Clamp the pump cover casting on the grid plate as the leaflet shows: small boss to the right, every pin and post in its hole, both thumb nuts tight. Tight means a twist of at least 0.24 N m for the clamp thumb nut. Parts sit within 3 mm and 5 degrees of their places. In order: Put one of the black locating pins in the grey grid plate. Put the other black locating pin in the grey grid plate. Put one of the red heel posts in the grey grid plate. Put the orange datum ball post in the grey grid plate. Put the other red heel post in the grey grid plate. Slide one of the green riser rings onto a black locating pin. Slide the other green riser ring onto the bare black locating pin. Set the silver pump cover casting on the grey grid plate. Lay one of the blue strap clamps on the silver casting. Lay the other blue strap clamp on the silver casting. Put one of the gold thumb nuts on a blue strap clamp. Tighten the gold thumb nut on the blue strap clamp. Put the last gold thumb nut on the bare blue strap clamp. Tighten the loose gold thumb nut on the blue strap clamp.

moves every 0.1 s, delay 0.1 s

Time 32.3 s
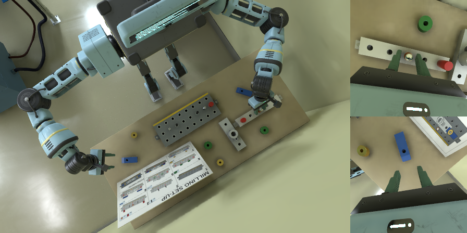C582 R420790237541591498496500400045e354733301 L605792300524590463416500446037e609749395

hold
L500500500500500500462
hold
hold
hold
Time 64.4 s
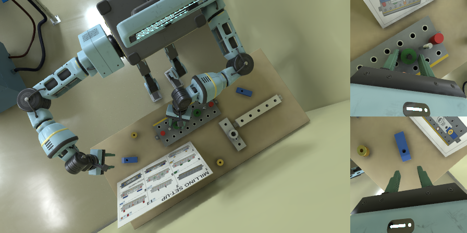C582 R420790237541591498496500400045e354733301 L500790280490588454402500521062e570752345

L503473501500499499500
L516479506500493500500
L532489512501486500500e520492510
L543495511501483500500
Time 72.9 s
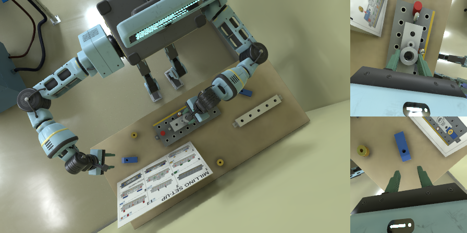C582 R420790237541591498496500400045e354733301 L513782289462589476448500585043e585752356

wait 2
L500499500
hold
L500500500500500500511
hold
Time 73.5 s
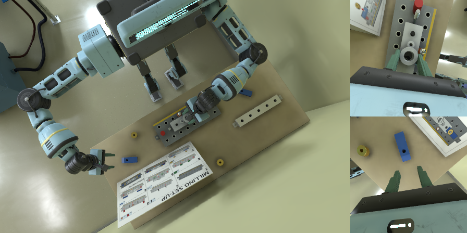C582 R420790237541591498496500400045e354733301 L513783289461589476448500585043e585752356

L500500500
hold
hold
hold
R507497500500499500500 L500486500500500500491
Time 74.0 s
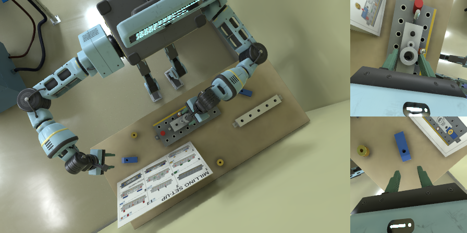C582 R420790237541591499496500400045e354733301 L513783289462589476448500585054e585752356

R515495501500497500500 L502473501500499500500
R524495501500495500500 L510475504500492500500
R530498501500494500500 L519486508500484500500
R530501501500494500500 L524492511500481500500
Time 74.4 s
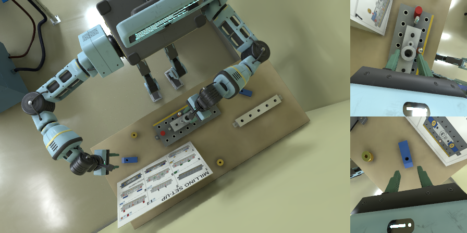C582 R431789237541591502504500400045e358739296 L518773291466589470435500576045e588748358

R524502501500496500500 L524495511500481500500
R514503501500498500500 L523496511500481500500
R507503501500499500500 L523496511500481500500
R503502500500499500500 L523497511501481500500
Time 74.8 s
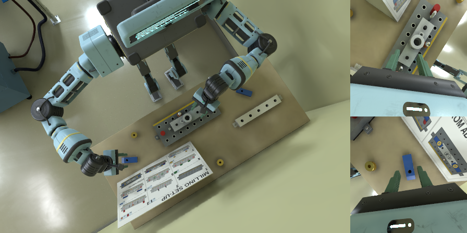C582 R437790237541591503507500400045e362744292 L527772295474589462418500557045e595747365

L524498511501481500500e513492516
L524498511500481500500e512493516
L524498511500481500500
L524499512501481500500
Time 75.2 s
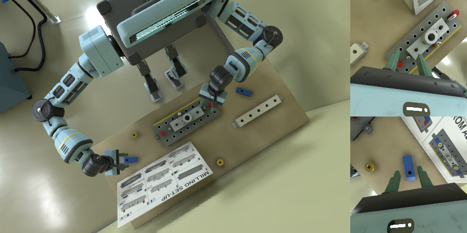C582 R437790237541591503507500400045e363745292 L539771301487589457404500528045e601745372

L524499512501481499500
L524499512501482499500
L524499512500482500500
L524500512500481500500
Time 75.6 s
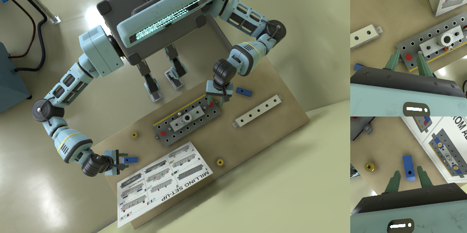C582 R437790237541591503507500400045e363744292 L548770306498589455400500504045e604744379

L524501512501481500500
L524500512501481500500
L524500513500481500500
L524500513500481500500
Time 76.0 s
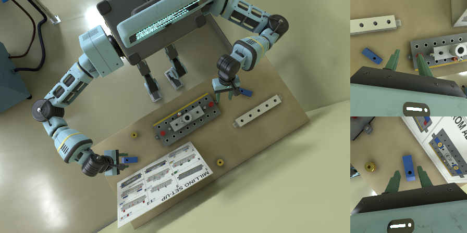C582 R437790237541591503507500400045e363744292 L560770312512590458404500471045e607743384

L524500513501481500500
L524500513501481500500
L524501513500481500500
L524501513500481500500e504496512
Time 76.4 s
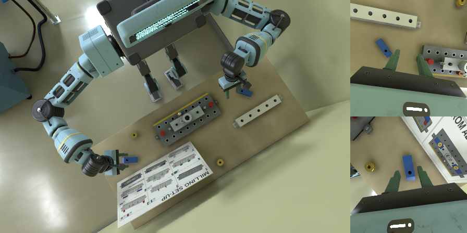C582 R437790237541591503507500400045e363744292 L569771317522590462414500448045e609743390

L523501514501481500500e504494511
L523501514501481500500e505489513
L523502514500481500500e504489513
L524502513500481500500e504490513
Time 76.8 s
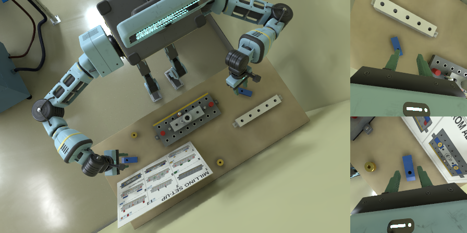C582 R437790237541591503507500400045e363744292 L579771323532590470432500426045e611739396

L524503514501481500500e504489513
L523502514501481500500e503491512
L522502514500481500500e502496511
L519504512500484500500e502495510
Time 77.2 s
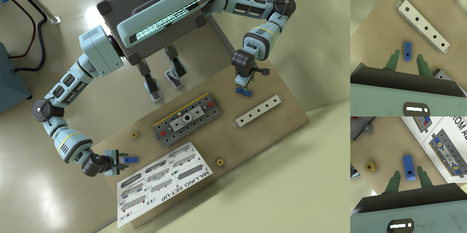C582 R437790237541591503507500400045e363744292 L589772329538590481456500410045e612736401

L515504509500488500500e502492509
L509501506500492500500
L504501503500496500500
L502501501
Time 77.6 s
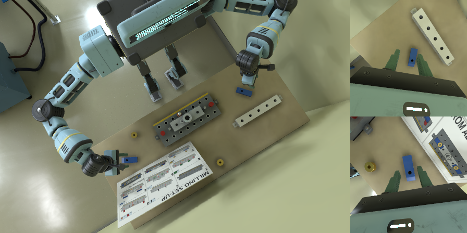C582 R437790237541591503507500400045e363745292 L593773332541590486469500405045e612734404

hold
hold
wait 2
R500510501500502500500
R500519501500503500500
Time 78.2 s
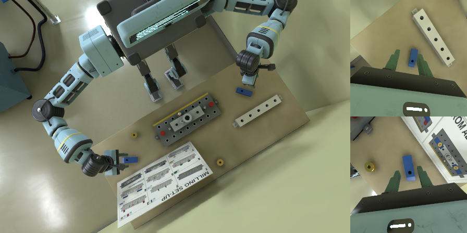C582 R437791237541591503506500400045e362745292 L594773332541590486469500405045e612734404

R500518501
R502511500
R502508500
R502506500
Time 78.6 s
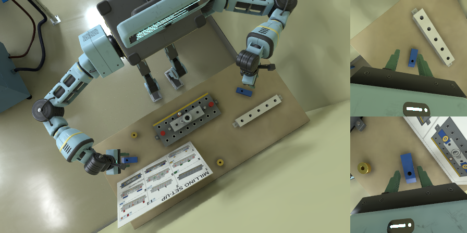C582 R438797238541591502505500400045e362746292 L594773332541590486469500405045e612734404

R501503500
hold
hold
R500500500500500500460
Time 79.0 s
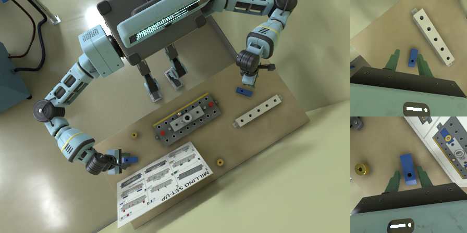C582 R438798238541591502505500400045e363746292 L594773332541590486469500405045e612734404

R500500500500500500460
R500500500500500500460
R500500500500500500471
hold
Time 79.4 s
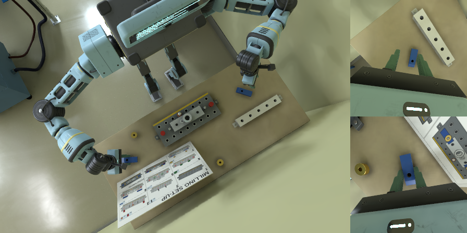C582 R438798238541591502505500400028e363746292 L594773332541590486469500405045e612734404

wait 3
R500492500
R502484501
R511474507500499500500
R521469515500497500500
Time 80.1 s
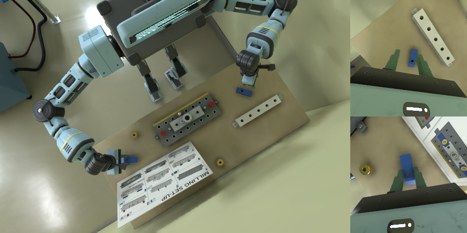C582 R440792239541591503505501400028e363746292 L593773332541590486469500405045e612734404

R531468522500495500500
R539472526500494500500e518506485
R543476529500494500500e522507483
R544480530500493500500
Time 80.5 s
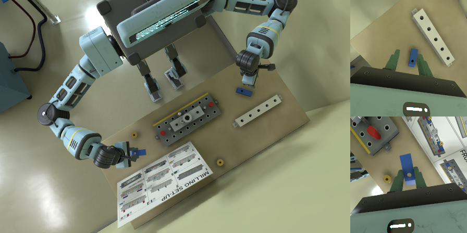C582 R458779251540591506514500401028e370748286 L594773332541590486469500405045e612734404

R545484531500493499500
R545486531501493499500
R545488531501493500500
R546490531500493500500
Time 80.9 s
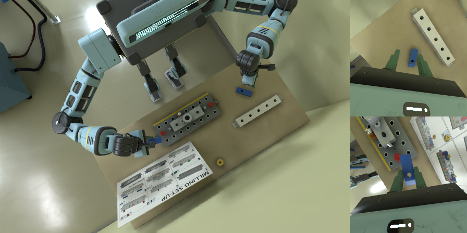C582 R478773265539591511525501403028e386753277 L594773332541590486469500405045e612734404

R547491532500493499500
R546492532500493499500
R546494532500493499500
R547495532500493499500
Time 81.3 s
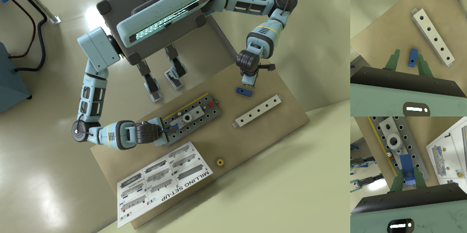C582 R499770278539591515535500406028e406756271 L594773332541590486469500405045e612734404

R547496532500493500500
R547497532500493500500
R546499532500493499500
R546500532500493499500
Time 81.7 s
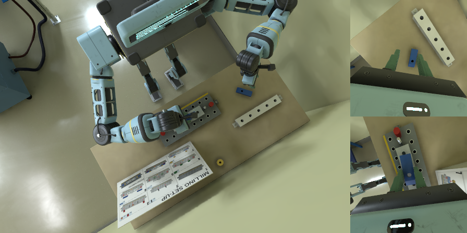C582 R517770291537591518544501410028e429756270 L594773332541590486469500405045e612734404

R542501529500494499500
R538502527501495500500
R530504521500496500500
R521504515500497499500
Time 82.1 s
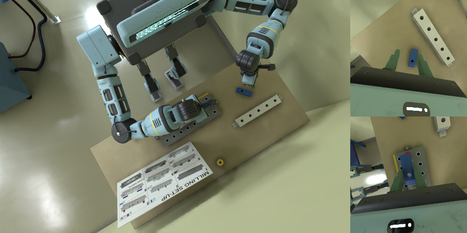C582 R533771302535591521551501414028e447755273 L594773332541590486469500405045e612734404

R510505507500498499500
R503506502 L499500500
R500505500
hold
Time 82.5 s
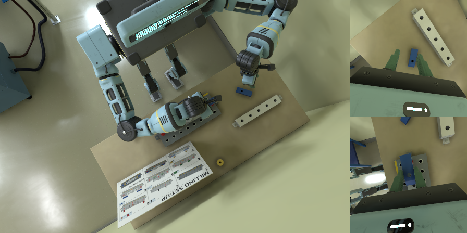C582 R536774304535591522552500415028e449756275 L593773332541590486469500405045e612734404

hold
R500500499
hold
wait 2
R499502499
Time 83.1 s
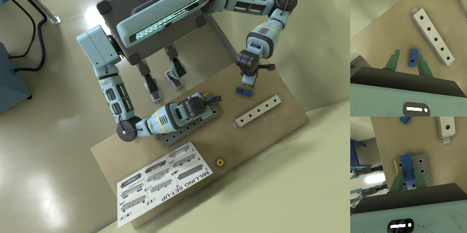C582 R536774304535591522552500415028e449756275 L593773332541590486469500405045e612734404

R499505497500501500500
R499507496
R499507496500501500500
R499508498
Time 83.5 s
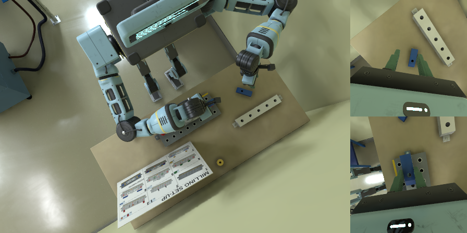C582 R536777302535591521551500414028e448758274 L593773332541590486469500405045e612734404

R499509499
R500510500
R500510500
R500511500
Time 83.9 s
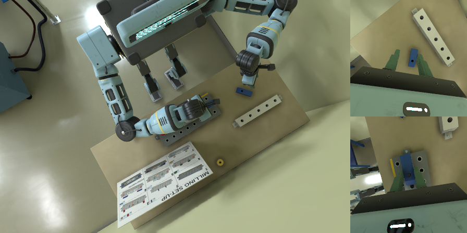C582 R535781302535591521551500414028e447760275 L593773332541590486469500405045e612734404

R500510500
R500507500
R500504500
hold
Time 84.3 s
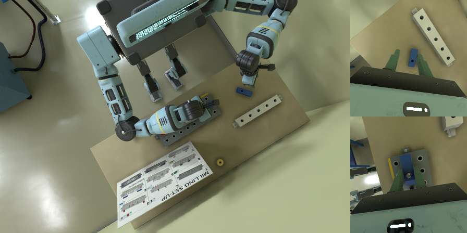C582 R535785302535591521551500414028e446762275 L593773332541590486469500405045e612734404

hold
hold
R500500500500500501511
hold
hold
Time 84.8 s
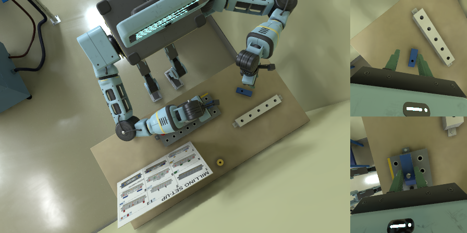C582 R535785302534592521551501414039e446762275 L593773332541590486469500405045e612734404

hold
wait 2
R500484500 L495506497
R497469498500501500500 L489513493
R484468488500508500500 L484523490
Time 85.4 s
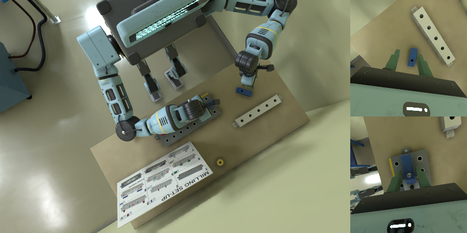C582 R535778302535591521551501414039e447758274 L591776331541590486469500405045e612735401

R469477476500514500500 L482530489
R461484470500517500500 L486529491
R459489469500518500500 L491524495
R460493470500518500500 L496516498
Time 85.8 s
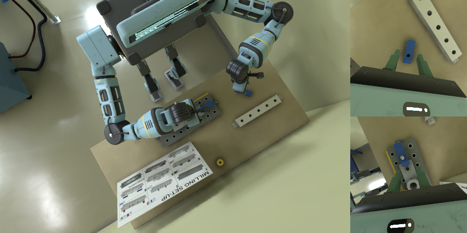C582 R518770288539591510525500403039e431755270 L585789327541590487469500405045e610741395

R460495470500518501500 L499509500
R460496470500518501500 L500503500
R459497469500518500500
R459498469500518500500
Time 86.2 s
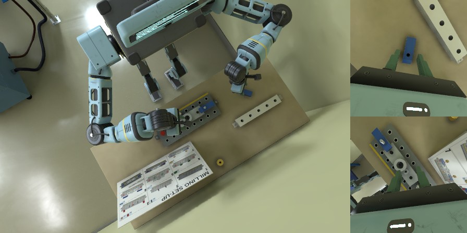C582 R502768277541591501501500400039e412754270 L585790327541590486469500405045e610743395

R460498470500518501500 L500500500
R460499470500518501500
R459500470500518501500
R458500469499518500500
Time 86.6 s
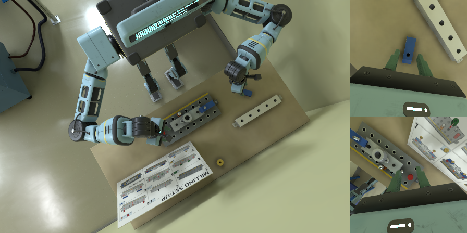C582 R482768262539592488471500404039e394752273 L585790327541590486469500405045e610743395

R458500469500518500500
R459501469500518501500
R459501469500519501500
R459502470500519500500
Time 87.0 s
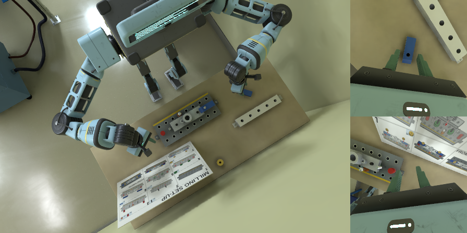C582 R466768250534592479449500414039e379748280 L585790327541590486469500405045e610743395

R459502471500517500500
R465502475500515501500
R473502480500512501500
R483502487500508500500
